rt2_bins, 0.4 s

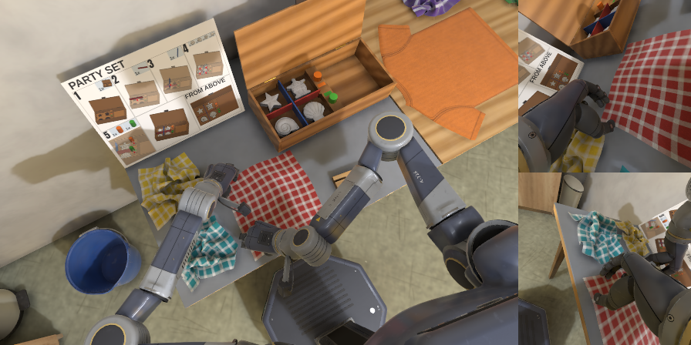R 325 133 31, 0 -1 -100, 70 71 0, 38, tips 15 21 125, 23 73 125, 6 74 125, -10 40 66, -21 39 60. L 522 130 31, 0 0 -100, -71 70 0, 36, tips 15 -22 124, 24 -73 125, 6 -72 125, -10 -40 66, -22 -39 59. Base. Camera 239 165 946, 29 -14 -95, -47 -88 -1

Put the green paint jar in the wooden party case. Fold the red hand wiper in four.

0 131 126 119 128 128 128 163 128 129 128 128 127 128 128 127 128 128 128 128 128 128 128 128 127 119 128 128 128 161 128 129 128 128 128 128 129 128 128 128 128 128 128 128 128 128 128 128
